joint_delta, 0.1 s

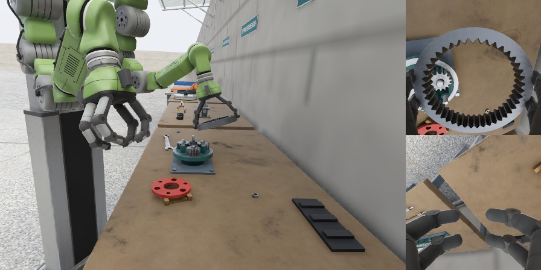R joints 18 -8 54 83 132 131 23, 545 -352 195, 40 -13 -91, 1 99 -14, 30, tips 18 -23 131, 18 23 131, -18 23 130, -18 -23 130. L joints -5 -30 73 76 137 122 -16, 510 165 153, 35 -1 -94, 87 37 32, 126, tips 20 79 143, 18 -79 143, -18 -80 143, -18 80 142. Torso joints 781. Base. Camera 871 -688 346, -42 87 -26, 89 45 5

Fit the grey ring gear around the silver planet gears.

R501499499501501499500501t500500499i500500500m500499500r500500500 L423523582383392661450500t498464508i501556507m501557507r501441507 B500500500
